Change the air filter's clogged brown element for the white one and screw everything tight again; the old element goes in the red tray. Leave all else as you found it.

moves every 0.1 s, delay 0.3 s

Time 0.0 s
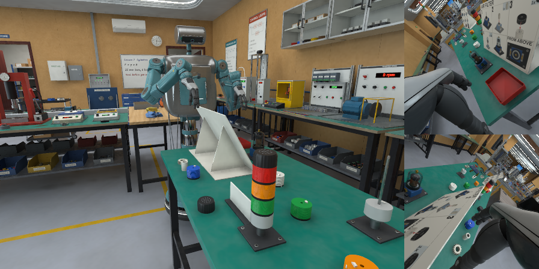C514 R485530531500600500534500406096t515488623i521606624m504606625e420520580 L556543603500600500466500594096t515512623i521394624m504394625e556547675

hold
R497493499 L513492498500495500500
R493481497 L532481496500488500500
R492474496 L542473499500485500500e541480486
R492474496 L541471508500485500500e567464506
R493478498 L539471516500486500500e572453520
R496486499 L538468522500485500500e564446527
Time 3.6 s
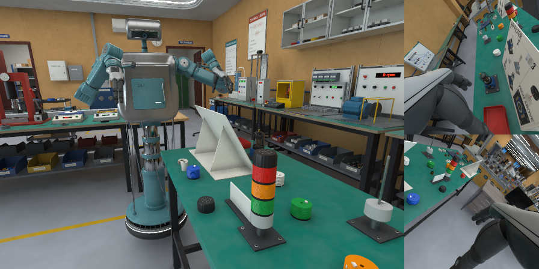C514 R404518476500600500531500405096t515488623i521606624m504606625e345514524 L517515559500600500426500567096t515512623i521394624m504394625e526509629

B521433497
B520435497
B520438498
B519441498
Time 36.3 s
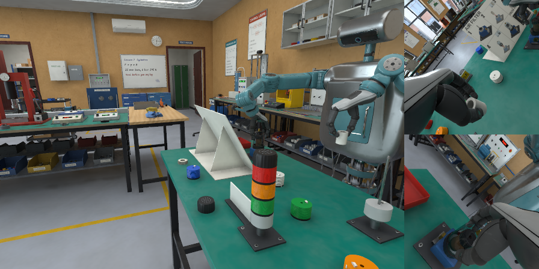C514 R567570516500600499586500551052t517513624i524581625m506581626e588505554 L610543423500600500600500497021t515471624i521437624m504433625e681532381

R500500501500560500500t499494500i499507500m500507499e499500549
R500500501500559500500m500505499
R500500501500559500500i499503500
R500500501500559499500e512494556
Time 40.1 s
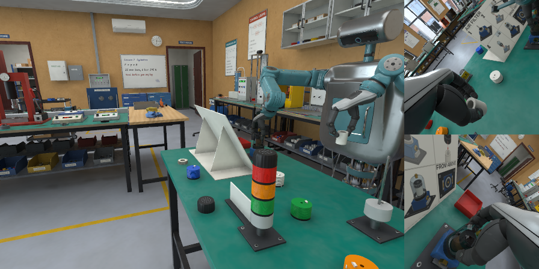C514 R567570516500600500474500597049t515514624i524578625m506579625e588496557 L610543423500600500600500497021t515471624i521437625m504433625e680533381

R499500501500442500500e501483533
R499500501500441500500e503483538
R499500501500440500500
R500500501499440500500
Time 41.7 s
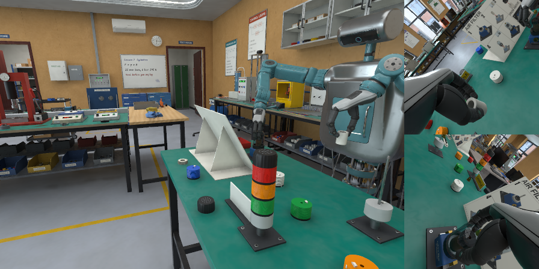C514 R568570516500600500461500408049t516514624i524579626m507579625e599486597 L610543423500600500600500497022t516472624i521436625m504433625e681532381

R499500501499471500500
R498500501500465500500 Lt500491497
R498501501500455500500
R498501500500446500500t498517497e484516461
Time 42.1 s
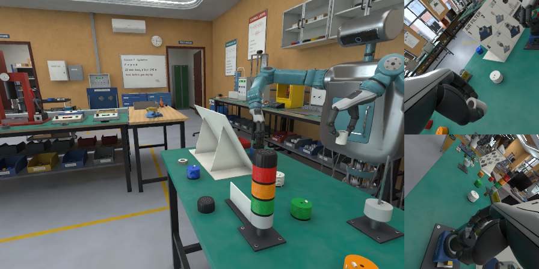C514 R568570517500600500499500400049t516515624i524579626m507579625e598497599 L610543423500600500600500497022t516471624i521437625m505433625e681532381

R499501500500442500500
R499500500500440500500
R499500500500440500500e490505441
R499501499500441500500
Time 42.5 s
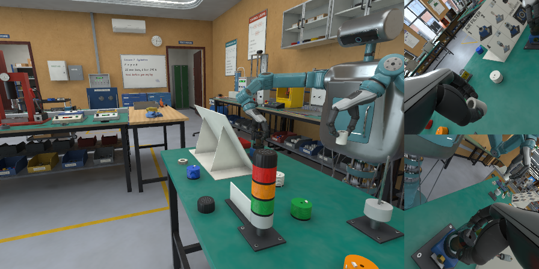C514 R567570517500600500566500424049t516516624i524580626m507580625e592504585 L610543423500600500600500497021t516471624i521437625m505433625e681532381

R499500499501441501500e498498445
R500500499501440501500t500509499i499494499m500495499
R500500500501440501500t500501500i500499500m500499500
R500500500500462500500t500499500i500501500m500501500
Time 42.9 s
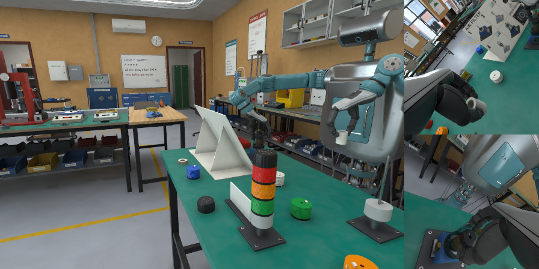C514 R567569517500600499600500499049t514516624i524579626m506580625e588505563 L610543423500600500600500497021t516471624i521437625m505433625e681532381

R500500500500506500500t500499500i500502500m500502500e500499501
R500501500500542500500t500499500i500503500m500503500
R500501500501557500500t500498500i500503500m500503500e498501534
R500500500500559500500t501493500i500506500m500506500
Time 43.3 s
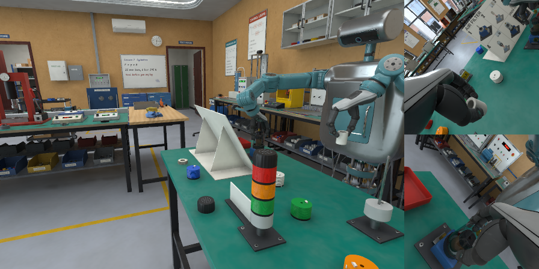C514 R567569517500600499590500543053t514513624i524581626m506582626e588505555 L610543423500600500600500497021t516471624i521437625m505433625e681532381

R499499500500559500500m500504500
R500500500499560500500i500503500e507498559
R500500500499560500500t500499500
R500499500499559500500e515491555
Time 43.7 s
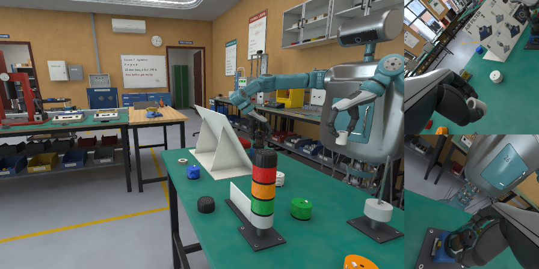C514 R567570517499600501593501463063t515508624i524586626m506587626e589505572 L610543423500600500600500497021t516471624i521437625m505433625e681532381

R500499500499557500500e516485546
R501499500498552500500
R501499500498542500500
R501499499499533500500e507481511
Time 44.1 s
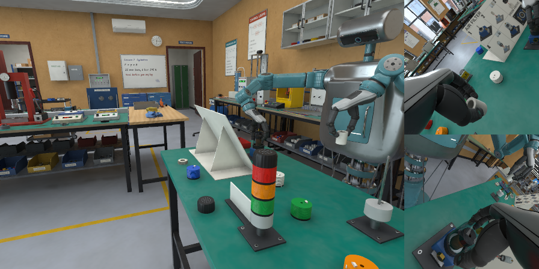C514 R567570517500600502533502406065t515507624i524587626m506587625e595501593 L610543423500600500600500497021t516471624i521437625m505433625e681532381

R500500499500529500500
R501500500500529500500e504484504
R502500500499529500500e504498507
R501499500499529500500e503511508
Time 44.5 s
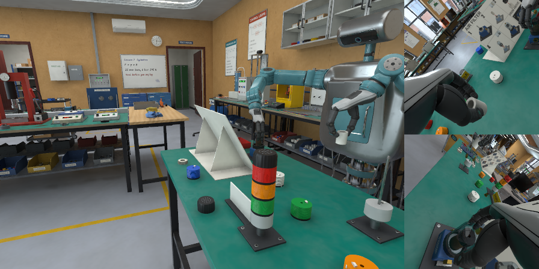C514 R567570517500600501481501402065t515507624i524587626m506587625e599493600 L610543423500600500600500497021t516471624i521437625m505433625e681532381

R499500500500529500500
R499500500500531500500
R499500499500539500500
R499499499500547500500
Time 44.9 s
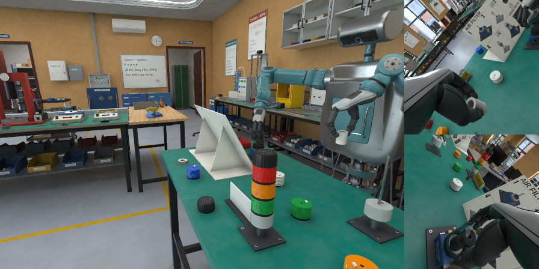C514 R568570517500600501443501418065t515507624i524587626m506587625e600495602 L610543423500600500600500497021t516471624i521437625m505433625e680533381

R499499499500553501500e485508469
R500500499500557501500e482505457
R500500499500559501500
R500501500501559500500e486508447
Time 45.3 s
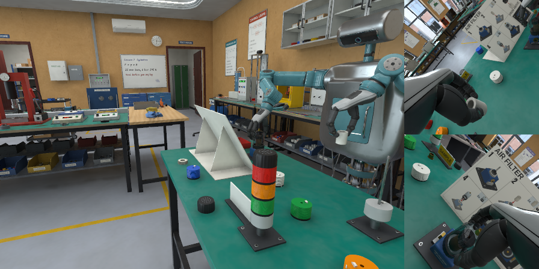C514 R567570517501600500405501468065t515507624i524587626m506587625e596499595 L610543423500600500600500497021t516471624i521437625m505433625e681532381

R500500500501559500500
R501501500501559500500t500502500i499499500m500498500e494499449
R502501500501559499500t500507500i499493500m500493500e498482449 Lt499492498m500506498
R500500500501558499500t500512500i500489500m500488500e502475453
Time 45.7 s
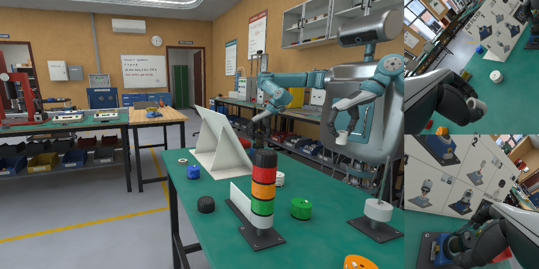C514 R567569517500600499414500550065t515507624i524587626m506587625e589503575 L610543423500600500600500497021t516471624i521437625m505433625e681532381

R500498500501540500500t500511500i500489500m500488500e503483469
R500499500501517500500t501501500i500502500m500501500
R500499500500504500500t502507500i499502500m500500499
Rt502514498i499498499m500497498 Lt500491498
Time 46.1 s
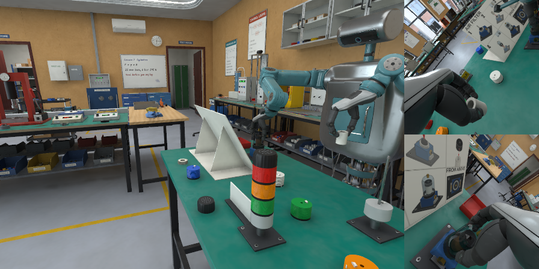C514 R567570517500600500471500596051t514513625i524578626m506579626e588496558 L610543423500600500600500497021t515471624i521437625m504433625e681532381

Rt502516498i500495499m500494498 Li499504499
R499500501500491500500t502519497i500491499m500490498
R499500501500469500500
R498499501500450500500e500485526
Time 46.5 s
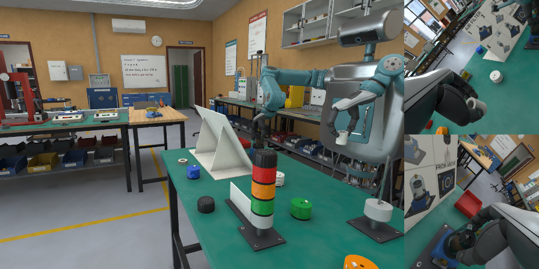C514 R567570516500600500475500597050t514514624i523580625m507580625e588496557 L610543423500600500600500497021t515471624i521437625m504433625e681532381

R498499501500442500500e502481533
R499500501500441500500
R499500501500440500500e506489547
R499500500500440500500
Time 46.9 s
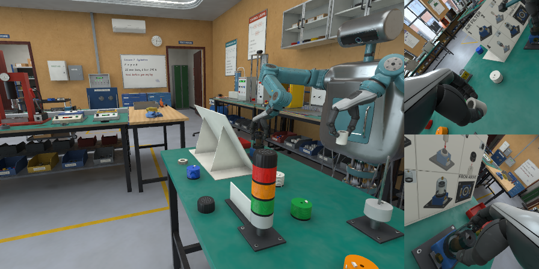C514 R567570517500600500425500566050t514513624i524578625m506578625e589491565 L610543423500600500600500497022t515471624i521437625m504433625e681533381

R499500500500440500500e513503559
R499500501500441500500 Le501499500
R500500501500444500500
R500500500500449500500t499520497e513491525 Le498502499
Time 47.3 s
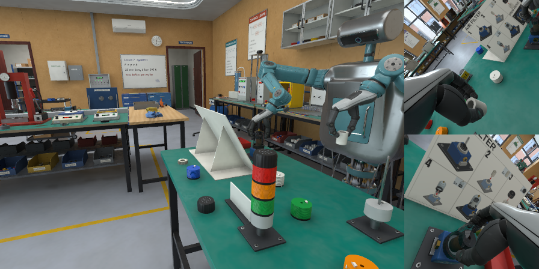C514 R567570516500600500401501487050t515513624i524578625m507578625e593489586 L610543423500600500600500497022t515471624i521437625m504433625e681532381

R500500500499460500500
R500500501499472500500
R500500501499478499500
R499500500500479499500t498518497
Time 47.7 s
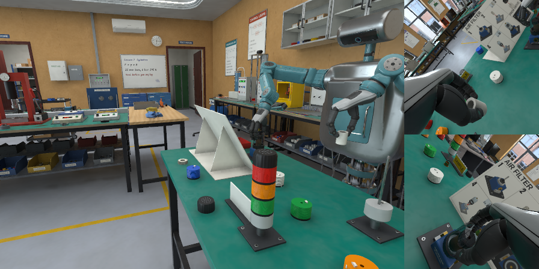C514 R567569517500600501433500426049t516514624i524579625m507578625e598486597 L610543423500600500600500497022t515472624i521437625m504433625e681532381

R499500500500480500500e499493493
R499500500500480501500e499514507
R499500500500476501500e499535516 Le500501500
R499500500500473500500e498542514
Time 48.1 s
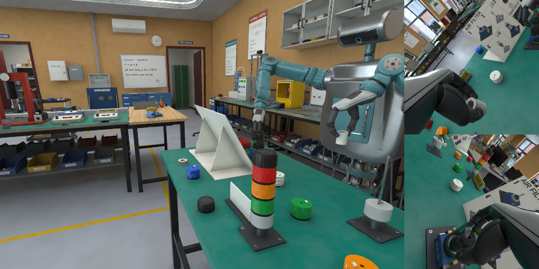C514 R567569517500600500459500409049t515514624i524579625m507579625e599481594 L610543423500600500600500497022t515472624i521437625m504433625e681532381

R499500500500471499500e498543509
R499500501500469500500
R499500501500460500500
R499500501500450500500
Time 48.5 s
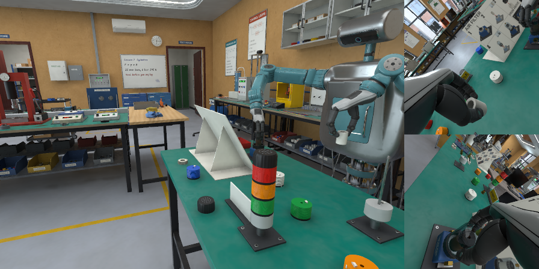C514 R567569517500600500494500400049t515514624i524579625m507579625e598496599 L610543423500600500600500497022t515472624i521437625m504433625e681532381

R499500501500444500500
R499500500500441500500
R499500500501440500500e488506442
R499500501501441500500e492499441
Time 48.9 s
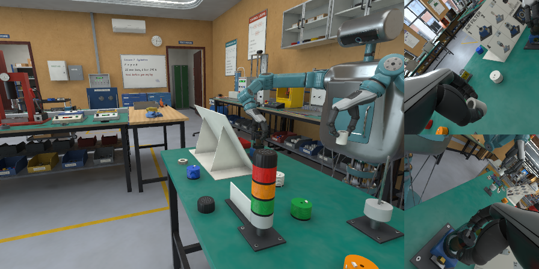C514 R567569517500600500557500418049t515515624i524579625m507579625e593505589 L610543423500600500600500497022t515472624i521437625m504433625e681532381

R499500501501441501500
R499500501501441501500e500495450
R499499501501441501500
R500498500502443501500
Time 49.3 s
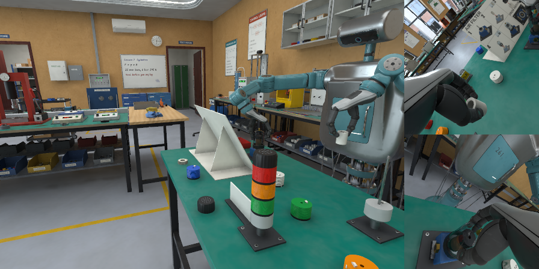C514 R567569517500600499599500489049t514515624i524580625m507580625e588506566 L610543423500600500600500497022t515472624i521437625m504433625e681532381

R500497500502462501500
R499496500501484501500
R499497501
hold
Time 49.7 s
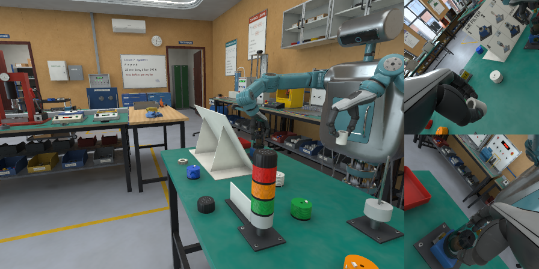C514 R567569516501600499581500559049t513515624i524579625m507580625e589504553 L610543423500600500600500497022t515472624i521437625m504433625e681532381

hold
hold
R500488501e499490500
R500475501
R500463500
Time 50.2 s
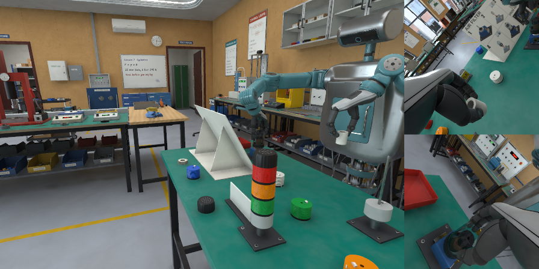C514 R567568516500600500579500561049t513515624i524579625m507580625e589504553 L610543423500600500600500497022t515472624i521437625m504433625e681532381

R501459497500503500500e501475498
R505466482500517500500t502517498i498491499m500490498e503480488
R510478465500532500500e504491480
R514491453500540499500e504502477
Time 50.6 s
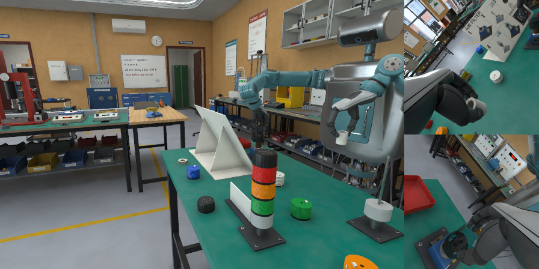C514 R567557517500600500579501561049t513515624i524579625m507580625e589495554 L610543423500600500600500497022t515472624i521437625m504433625e681532381

R515500449500542499500e503509481
R514515453500542500500
R512529461500542500500
R507543476499542500500
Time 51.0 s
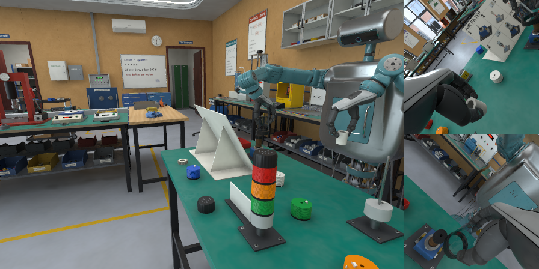C514 R571549501500600500598500520049t514515624i523579625m507579625e590494546 L610543423500600500600500497022t515472624i521437625m504433625e681532381

R503553491499542500500e492522533
R500556499499540500500e495521538
R500552501499535500500e497520531
R500539501499521500500e500517520
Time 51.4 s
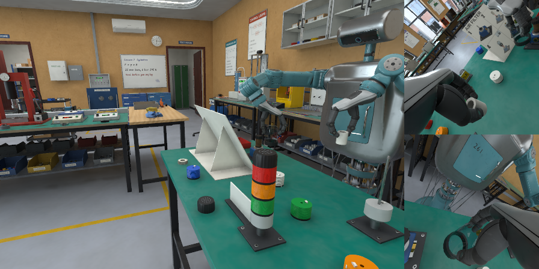C514 R574562487500600501592501460049t514515625i523579625m507579625e589503552 L610543423500600500600500497022t515472624i521437625m504433625e681532381

R500525501e501512507
R500515501
R500508500t501514498i500494499m500493498
Rt500505500i500498500m500498500
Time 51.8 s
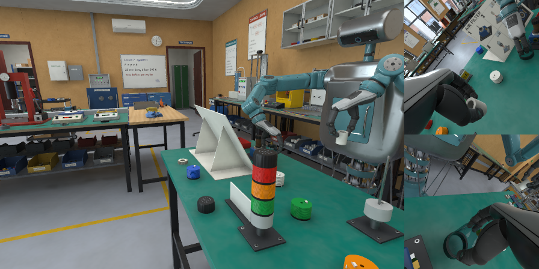C514 R574581487501600500569500427049t514515625i523579625m507579625e588510560 L610543423500600500600500497022t515472624i521437625m504433625e681532381

R500501500t500499500i500501500m500501500
Rt500499500i499501500m500501500
Rt500498500i499502500m500502500
Rt500498500i500503500m500502500
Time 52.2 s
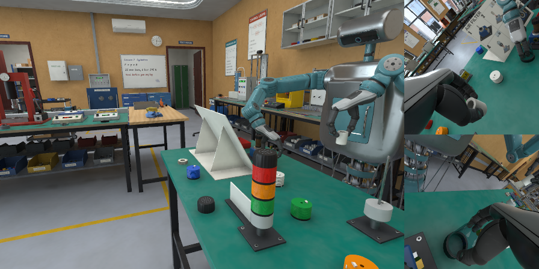C514 R574584487500600500569500427051t514514625i524580625m507580626e588511559 L610543423500600500600500497022t515472624i521437625m504433625e681532381

Rt500494500i500506500m500506500
R500500500500501500500t501493500i501507500m500506500
Rt501495500i500504500
hold
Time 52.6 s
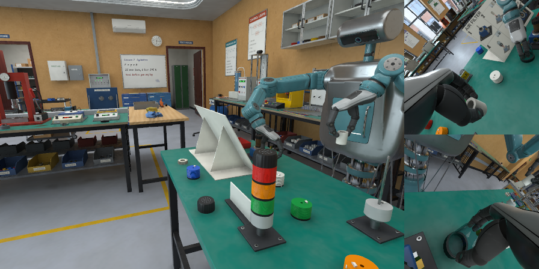C514 R574584487500600500569500427057t513511625i523583625m507583626e588511559 L610543423500600500600500497022t515472624i521437625m504433625e681532381

hold
Rt501500500
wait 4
R501500499
hold
hold
hold
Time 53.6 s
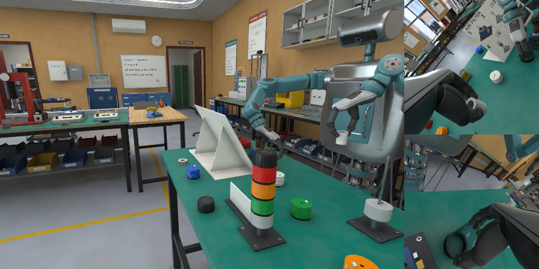C514 R574584487500600500568500427067t515506625i523587625m507587625e588511560 L610543423500600500600500497022t515472624i521437625m504433625e681532381

R499489500500522500500
R499478500500543501500e498466537
R500473501499549500500e500452532
R502476500499546500500e505440513
